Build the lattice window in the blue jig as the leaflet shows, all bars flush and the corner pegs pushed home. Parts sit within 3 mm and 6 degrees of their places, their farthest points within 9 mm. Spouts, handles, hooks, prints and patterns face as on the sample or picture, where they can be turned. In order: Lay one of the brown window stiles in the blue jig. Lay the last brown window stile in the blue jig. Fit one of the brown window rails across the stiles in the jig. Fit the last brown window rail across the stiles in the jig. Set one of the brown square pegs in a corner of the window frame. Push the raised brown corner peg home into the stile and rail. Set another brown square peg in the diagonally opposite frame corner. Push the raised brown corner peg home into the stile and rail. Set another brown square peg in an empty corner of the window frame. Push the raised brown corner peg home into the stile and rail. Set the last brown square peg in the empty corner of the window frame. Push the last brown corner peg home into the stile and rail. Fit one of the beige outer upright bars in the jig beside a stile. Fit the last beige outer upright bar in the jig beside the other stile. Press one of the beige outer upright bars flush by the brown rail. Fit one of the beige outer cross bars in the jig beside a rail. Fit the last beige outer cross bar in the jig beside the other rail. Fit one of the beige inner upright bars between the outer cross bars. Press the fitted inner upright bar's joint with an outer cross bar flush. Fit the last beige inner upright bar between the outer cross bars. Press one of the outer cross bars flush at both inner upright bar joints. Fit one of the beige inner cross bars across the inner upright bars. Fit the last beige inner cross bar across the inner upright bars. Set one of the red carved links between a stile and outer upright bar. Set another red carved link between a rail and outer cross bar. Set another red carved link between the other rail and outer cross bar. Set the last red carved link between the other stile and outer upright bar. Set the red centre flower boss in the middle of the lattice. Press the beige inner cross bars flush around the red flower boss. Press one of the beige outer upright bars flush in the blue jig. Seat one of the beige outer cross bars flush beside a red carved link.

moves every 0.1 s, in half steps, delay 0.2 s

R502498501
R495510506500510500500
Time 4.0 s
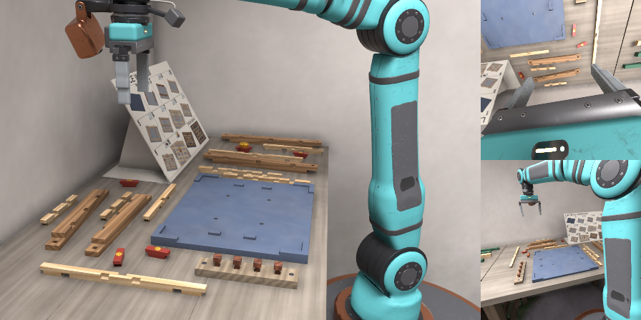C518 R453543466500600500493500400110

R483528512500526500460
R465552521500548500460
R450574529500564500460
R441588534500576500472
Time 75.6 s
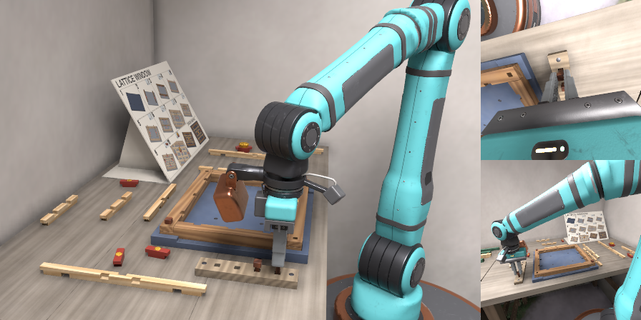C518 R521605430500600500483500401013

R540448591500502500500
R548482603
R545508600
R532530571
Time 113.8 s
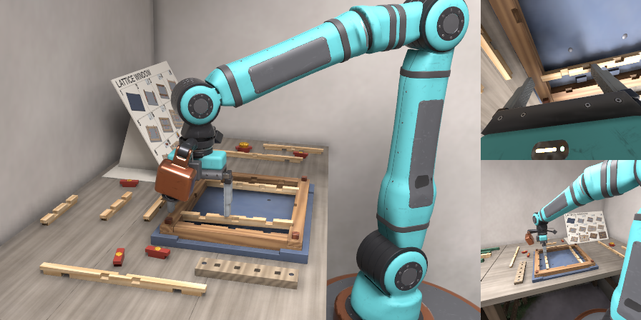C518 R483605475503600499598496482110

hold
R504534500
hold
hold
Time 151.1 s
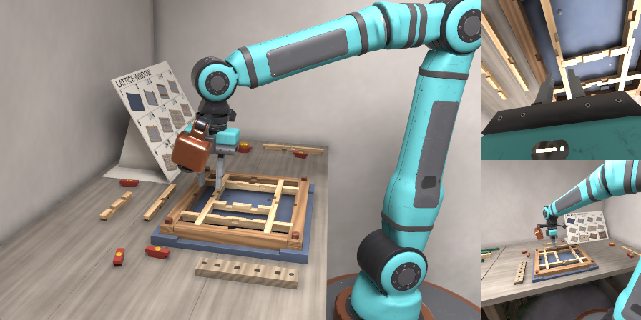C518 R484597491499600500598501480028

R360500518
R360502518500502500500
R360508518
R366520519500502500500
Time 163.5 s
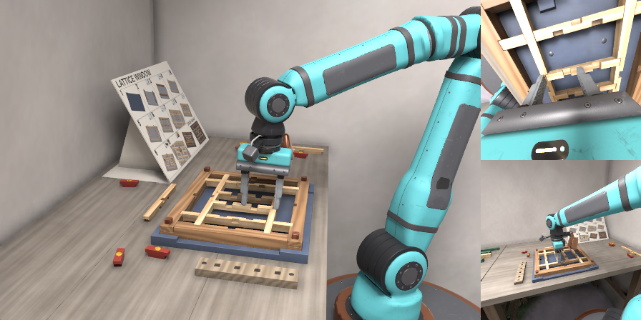C518 R515606487497600501402497518060

R500536500
hold
hold
hold
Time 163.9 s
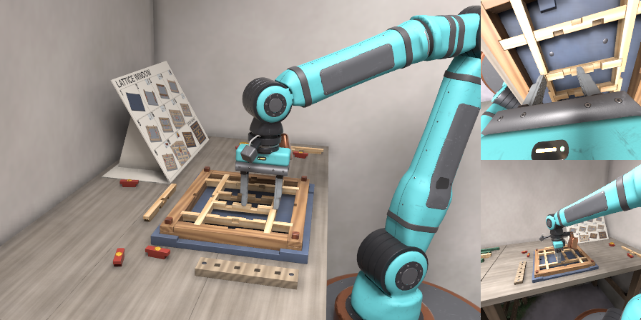C518 R515606487499600500402499518060

R500508500
R504482506501498507500
R509458536501488507500
R520440572500476504500
R528444607501464503500
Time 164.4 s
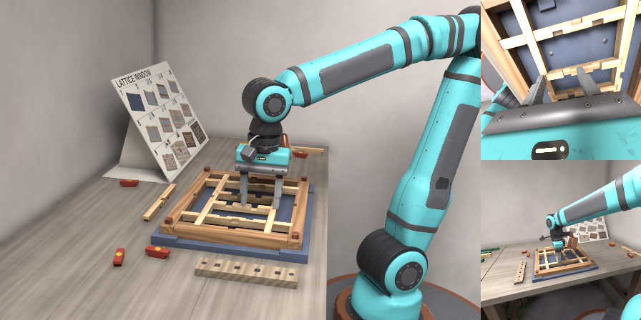C518 R515605488499600500402499518060

R533464625502458501468
R534482632502456501500
R535490635500454500500
R535494635500454500500
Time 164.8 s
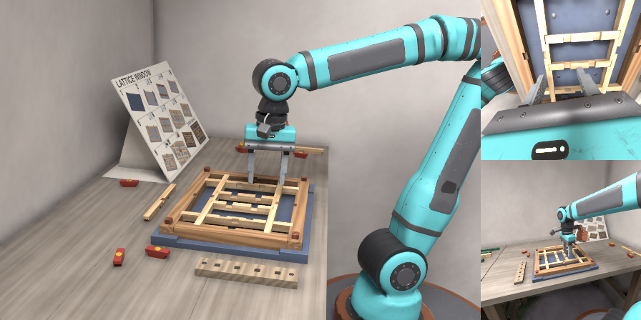C518 R519597504498600500400498498048

R535496633503454499500
R534498632503456499500
R534498630503456499500
R534498632503456499500
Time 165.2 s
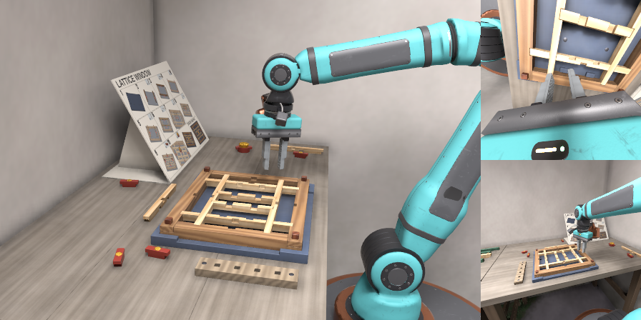C518 R524597524498600498403497475028

R534498632503456499500
R534498632503456499500
R535498635503456499500
R535498637503454499500
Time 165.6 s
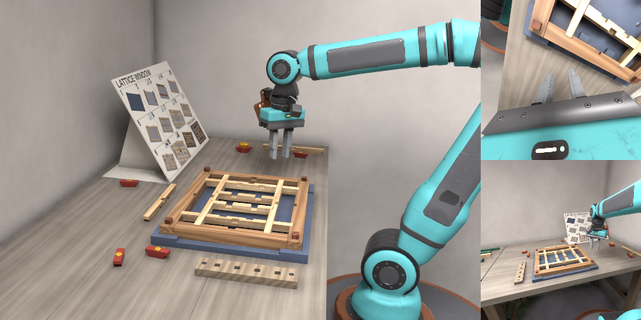C518 R530597548498600498414498449028

R535498639503454499500
R535498639503452499500
R535498639503454499500
R537500638503454499500
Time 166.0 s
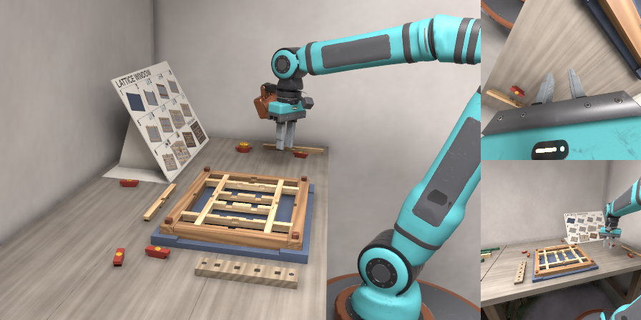C518 R536597570499600498430498428028

R537500638503454499500
R537502638503454499500
R535506639503452499500
R535518635503454499500
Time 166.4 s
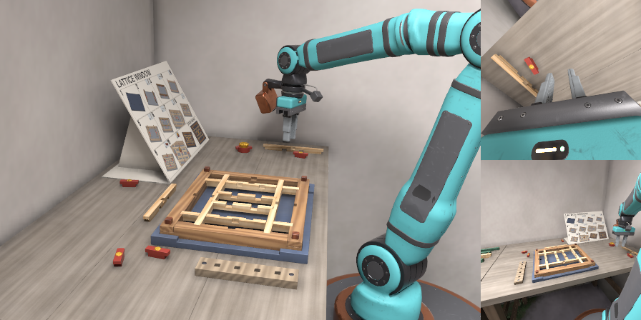C518 R541597590499600498449498414028

R533532625503458499500
R525546595503468499500
R516554559503480499500
R507544526
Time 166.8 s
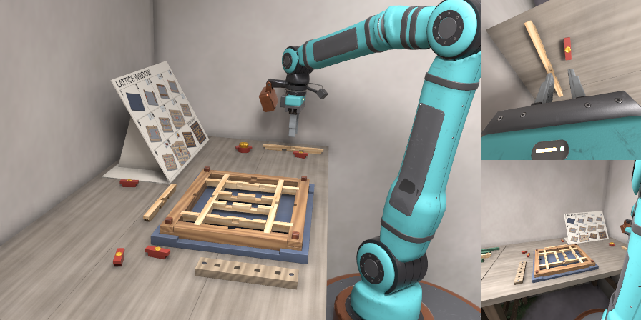C518 R547601614499600499475499403028

R505526507
hold
hold
hold
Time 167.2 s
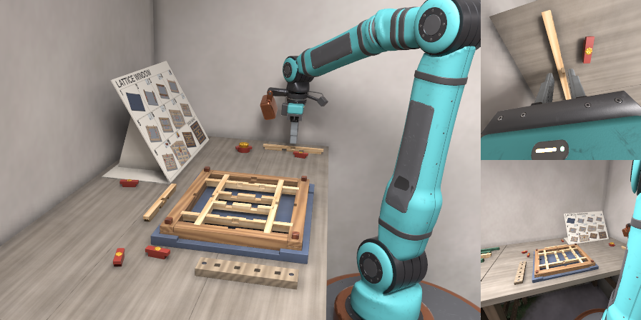C518 R548607620500600500481500402028

R500512500
R498524499
R498534499
R500534500
R503524499500502500500
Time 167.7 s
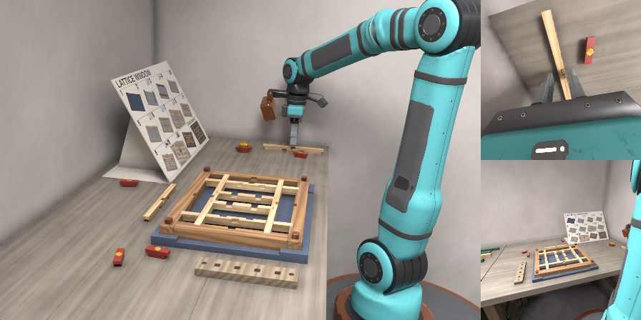C518 R548609620500600500481500402028

R503516499
hold
hold
R501498498
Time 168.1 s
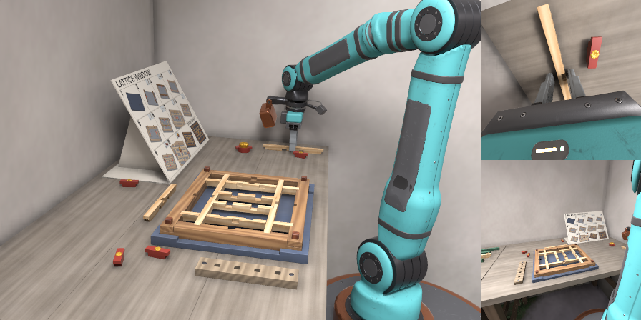C518 R548614620500600500481500402028

R501498498500500500472
hold
hold
hold
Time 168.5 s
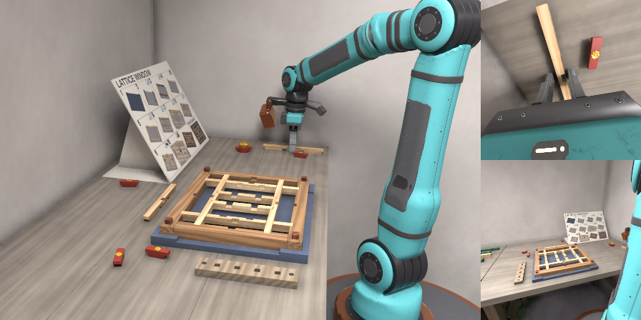C518 R548615620500600500480500402025

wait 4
R502496496
hold
hold
R501468498
R501440494
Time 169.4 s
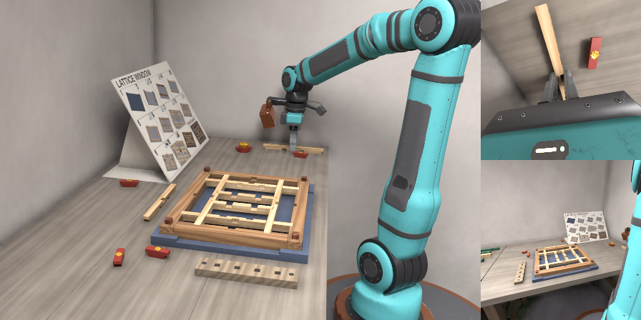C518 R548615620500600500480500402013

R495412469500510500500
R486406438500520500500
R475424401500534500500
R468448378500542500500
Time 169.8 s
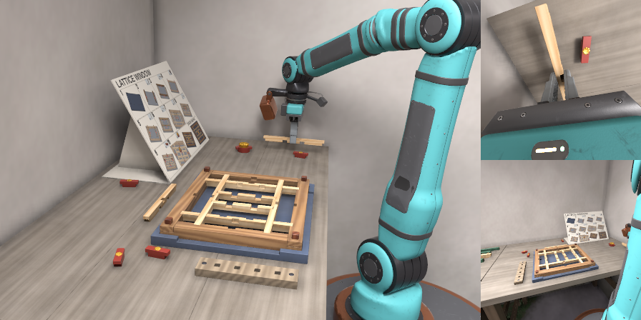C518 R548607619500600500480500402013

R465472365499548502500
R464488360499550502500
R464494358499550502500
R463498357499550502500
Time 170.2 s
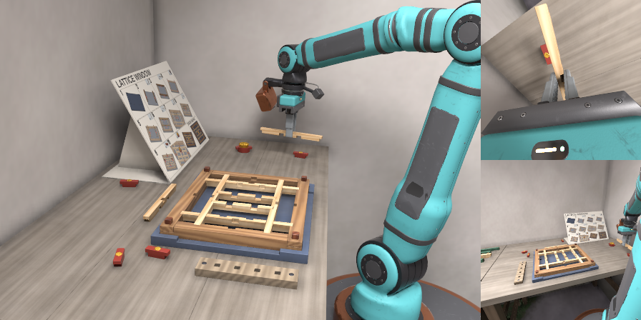C518 R543597601501600500459501409013

R464500358499550502500
R462500359497550501500
R464500360497550501500
R462500359497550501500
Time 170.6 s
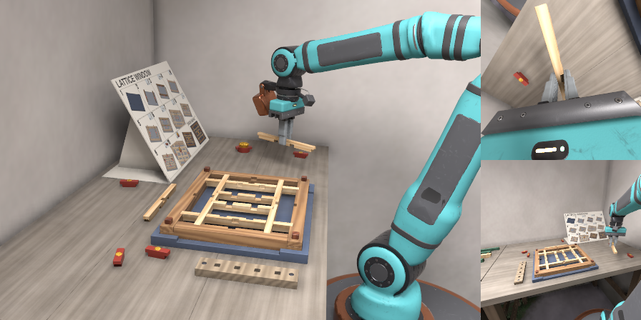C518 R536597575500600501432501427013

R464500360497550501500
R465500363497550501500
R464498364497550501500
R465500365497548501500
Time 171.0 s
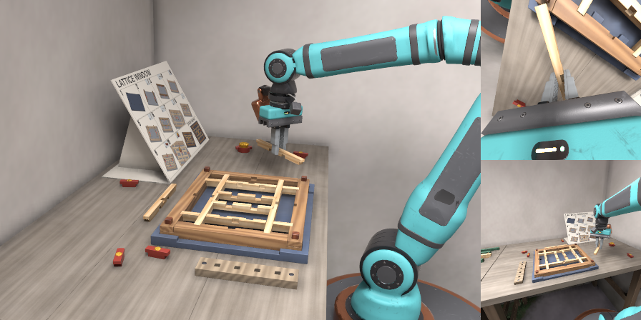C518 R529597551500600501414501449013

R464500364497548501500
R464500364497548501500
R462500364497548501500
R461502361497548501500
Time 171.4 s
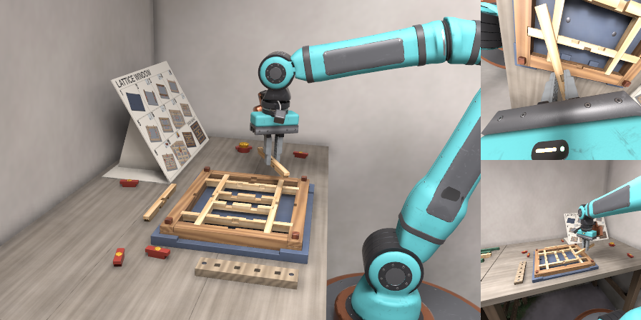C518 R524597532500600501404500472013

R462506359497548501500
R463514362497548501500
R471528390498540499500
R481542429498526499500
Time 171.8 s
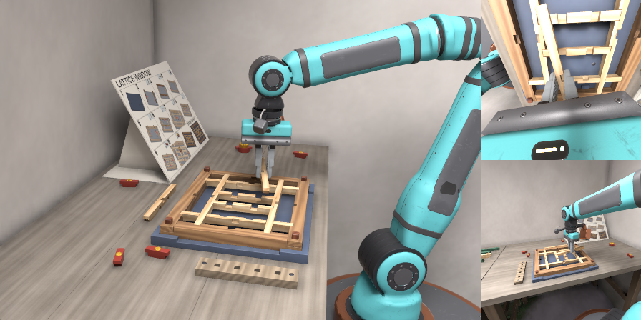C518 R517597506500600501400500503013

R492542465
hold
R500512496
hold
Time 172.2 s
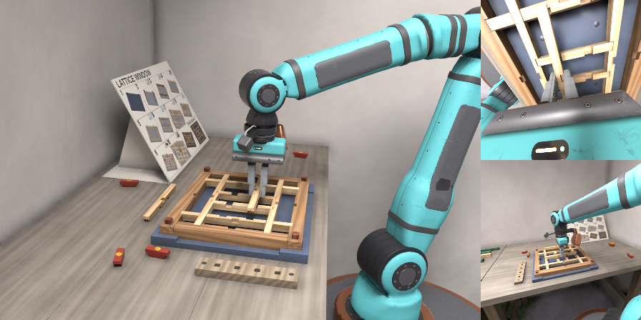C518 R513603495500600500402500518013

R500500500
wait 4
R502498501
R501498503
hold
hold
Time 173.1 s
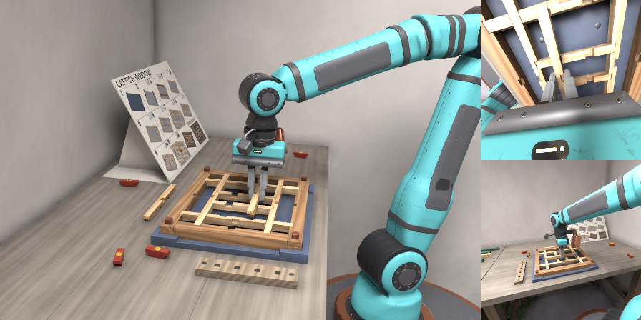C518 R513604494500600500402500518013

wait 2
R503500499
R502504501
R502506501
R502510501
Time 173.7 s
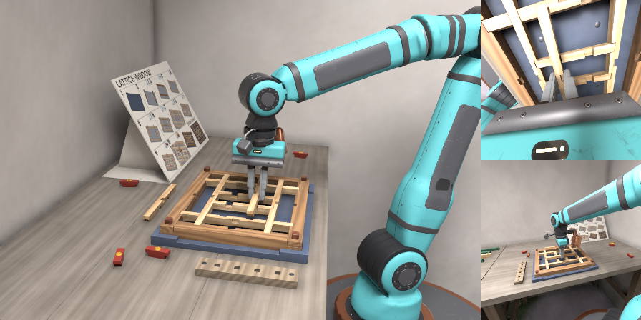C518 R513605495500600500402500518013

R502510501
R502512501
R502512501
R503514499
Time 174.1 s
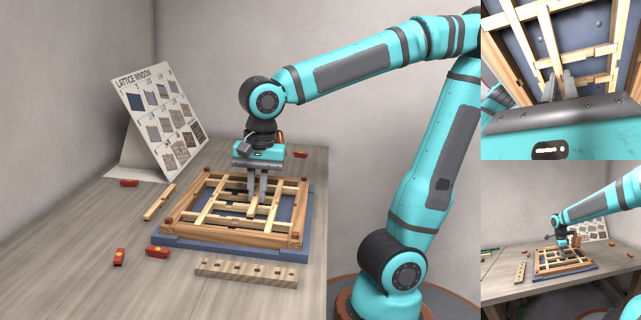C518 R513606495500600500402500518013

R503514499
R503516499
R500516500
R502520501
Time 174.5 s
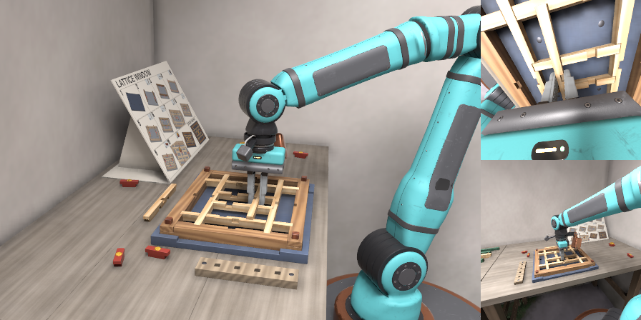C518 R513608495500600500402500518014

hold
hold
R503504499500500500510
R503500499
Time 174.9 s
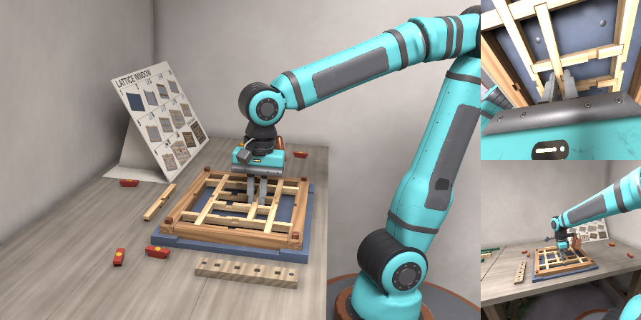C518 R513610495500600500402500518014

R501496498
hold
hold
hold
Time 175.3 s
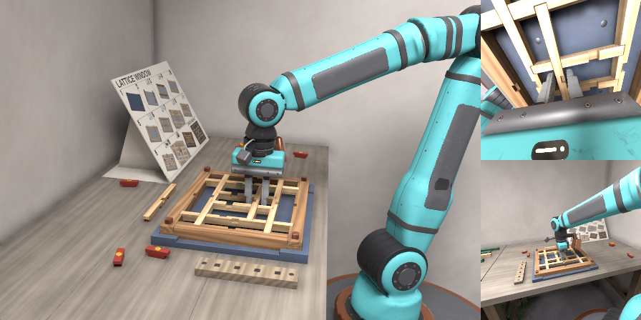C518 R513610495500600500402500518024

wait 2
R499470502
R492446503
R458428508
R423436516
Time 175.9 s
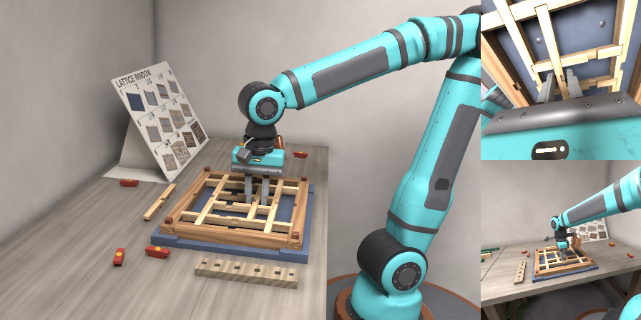C518 R513608495500600500402500518024

R388454521
R372472525500500500505
R365486526
R364494527
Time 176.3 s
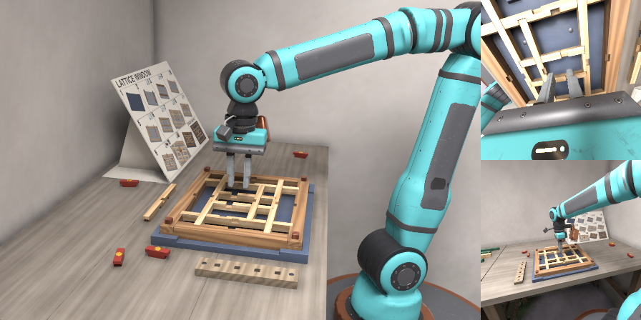C518 R503598497500600500402500518024

R364500527
R367508526
R372522525
R384536524
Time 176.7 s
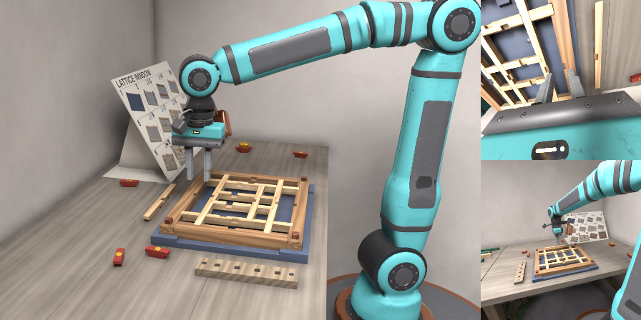C518 R480597501501600500402501518029

R418550518
R455554511
R485540504
hold
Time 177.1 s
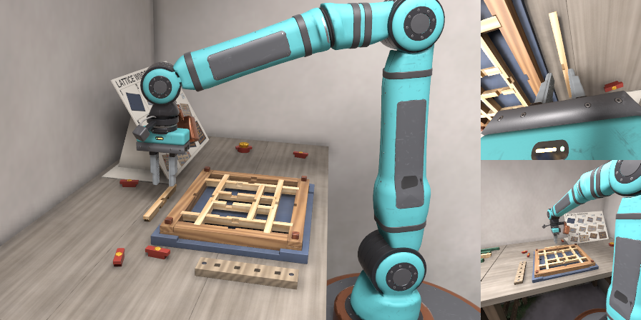C518 R459604506501600500402501518029

hold
R503498499
hold
hold
R502512501
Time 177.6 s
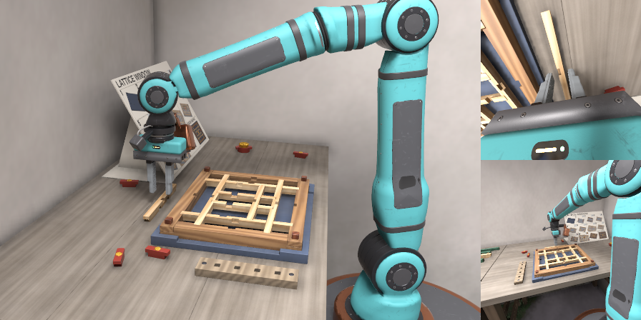C518 R458608506500600500402500518029

R500526500
R500536500
R500534500
R502524501
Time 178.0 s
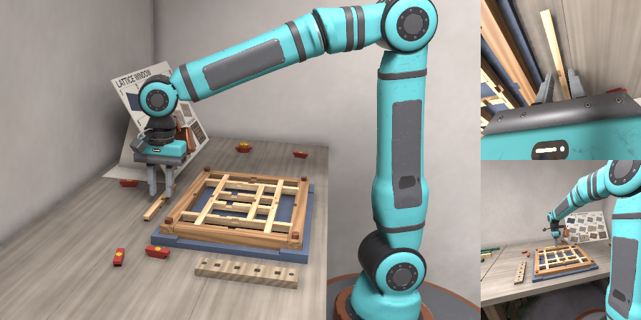C518 R458610506500600500402500518029

R502514501
hold
hold
hold
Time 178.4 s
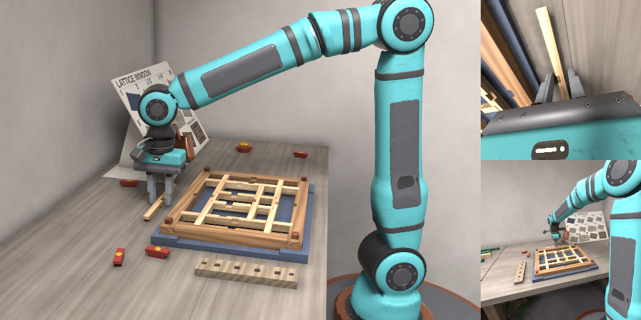C518 R458615506500600500402500518029

R502498501500500500472
hold
hold
hold
hold
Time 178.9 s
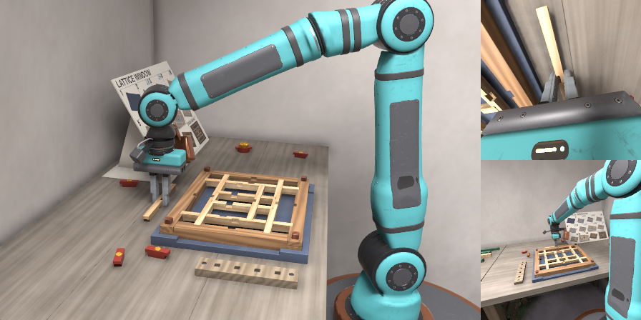C518 R458615506500600500402500518014

hold
R503470499
R507442499
R527410495
R556404490
R591420482
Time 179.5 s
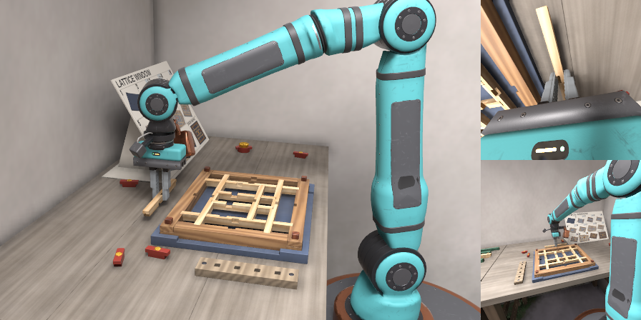C518 R458610506500600500402500518013

R618446477
R633474474
R639492474
R637504473
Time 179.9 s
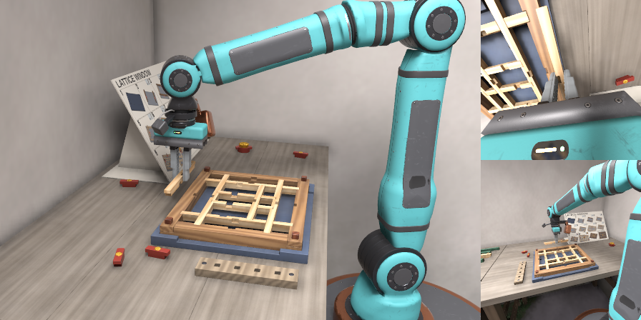C518 R473597503500600500402500518013

R629514476
R596530482
R557542488
R522538495
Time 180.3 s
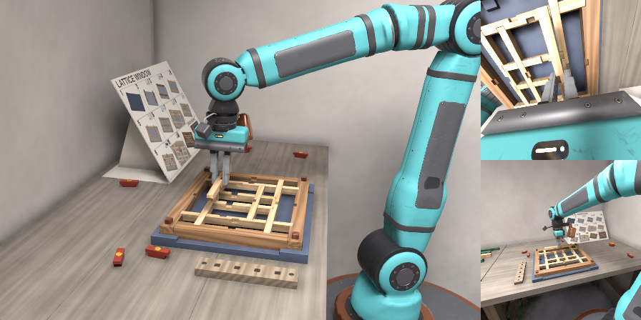C518 R493598498500600501402500518013

hold
R503506499
hold
hold
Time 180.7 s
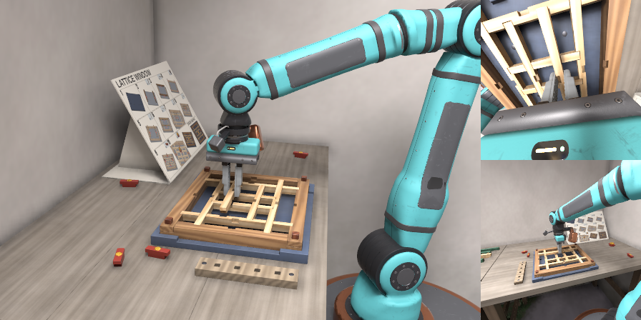C518 R499604497500600500402500518013

R502498501
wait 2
R502500501
R502502501
R502506501
R501508498
R501510498
